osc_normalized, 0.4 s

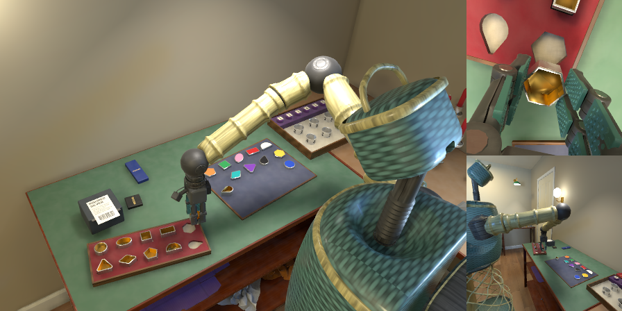R 650 -3 82, -1 0 -100, 93 -35 -1, 41. Camera -117 576 1156, 55 -53 -65, -67 -75 4

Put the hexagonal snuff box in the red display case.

[-0.002, 0.028, -0.037, 0.000, 0.000, 0.000, 0.37]
